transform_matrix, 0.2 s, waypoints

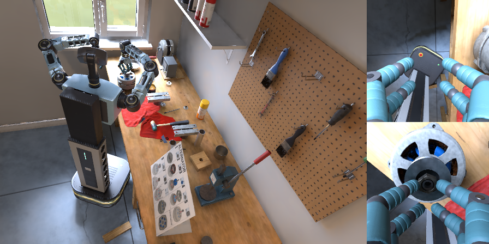R 490 -4 163, 0 0 -100, -17 -99 0, 21, tips 19 -18 131, 19 18 131, -19 12 129, -19 -12 129. L 398 181 200, 2 2 -100, 51 -86 0, 36, tips 19 26 131, 19 -26 131, -19 -26 131, -19 25 131. Base. Camera -919 -617 1281, 69 3 -72, 24 -95 19
right matrix: 0.986 -0.167 -0.004 0.490 -0.167 -0.986 0.001 -0.004 -0.004 0.000 -1.000 0.163; gripper: 0.021; thumb: 0.019 -0.018 0.131; index: 0.019 0.018 0.131; middle: -0.019 0.012 0.129; ring: -0.019 -0.012 0.129
left matrix: 0.861 0.509 0.018 0.398 0.509 -0.861 0.016 0.181 0.024 -0.004 -1.000 0.200; gripper: 0.036; thumb: 0.019 0.026 0.131; index: 0.019 -0.026 0.131; middle: -0.019 -0.026 0.131; ring: -0.019 0.025 0.131
base: 0.000 0.000 0.000

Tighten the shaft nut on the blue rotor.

right matrix: 0.942 0.336 -0.003 0.490 0.336 -0.942 0.002 -0.013 -0.003 -0.003 -1.000 0.163; gripper: 0.022; thumb: 0.019 -0.020 0.131; index: 0.019 0.021 0.131; middle: -0.019 0.014 0.129; ring: -0.019 -0.014 0.129
left matrix: 0.865 0.501 0.018 0.398 0.501 -0.865 0.017 0.181 0.024 -0.006 -1.000 0.200; gripper: 0.037; middle: -0.019 -0.025 0.131; ring: -0.019 0.025 0.130
